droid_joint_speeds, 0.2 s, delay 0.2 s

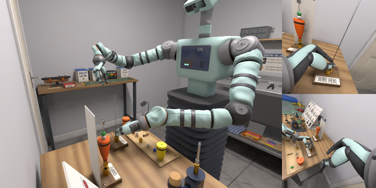R joints 54 51 -30 84 116 -85 29, 541 -186 249, -24 35 -91, 82 57 0, 12, tips 13 22 104, 13 57 106, 5 37 63. L joints 37 23 -50 81 7 -32 127, 570 -3 69, 30 -82 -49, -94 -35 1, 0, tips 13 -30 105, 14 -46 106, 6 -37 57. Torso joints 346. Base. Camera 812 530 407, -55 -79 -28, -82 57 1

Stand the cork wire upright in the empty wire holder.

[0.00, 0.00, 0.00, 0.00, 0.00, 0.00, 0.00, 0.85, 0.000, 0.000, 0.000, 0.000, 0.000, 0.000, 0.000, 0.000, 0.000, -0.05, -0.07, 0.02, -0.12, -0.12, 0.12, -0.03, 1.00, 0.000, 0.000, 0.000, 0.000, 0.000, 0.000, 0.000, 0.000, 0.000, 0.000, 0.000, 0.000, 0.00]
